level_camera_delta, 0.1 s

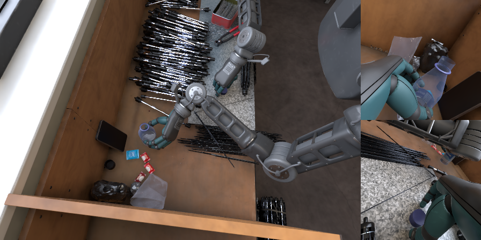R 180 748 453, 1 100 0, -74 1 -67, 30, tips 15 16 125, 15 78 126, 6 44 74, -10 40 66. L -111 704 243, -86 51 -6, -7 0 100, 42, tips 16 -17 124, 21 -75 125, 4 -74 125, -12 -72 122. Base. Camera 775, 0 92 39, 100 0 0

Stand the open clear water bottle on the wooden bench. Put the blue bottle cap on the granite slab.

R500500500t500499500i500500500m500500500r500501500 L500500500500500500502t500502500i500498500m500498500r500498500 B500500500
